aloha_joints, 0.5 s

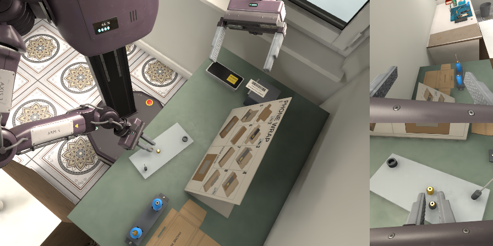R joints 63 37 -139 112 36 -41 -113, 357 -34 49, 58 46 -68, 62 -78 0, 19. L joints 46 74 -3 136 -63 13 -99, 441 142 567, 58 -69 -42, -81 -43 -41, 110. Torso joints 801. Base. Camera 635 -167 974, -29 30 -91, 53 84 10
[0.809, 1.297, -0.045, 2.374, -1.103, 0.233, -1.728, 1.00, 1.094, 0.643, -2.432, 1.954, 0.620, -0.721, -1.967, 0.17, 0.801, 0.000, 0.000, 0.000]

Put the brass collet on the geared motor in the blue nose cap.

[0.802, 1.298, -0.040, 2.376, -1.101, 0.232, -1.729, 1.00, 1.035, 0.646, -2.391, 1.905, 0.613, -0.689, -1.985, 0.17, 0.801, 0.000, 0.000, 0.000]
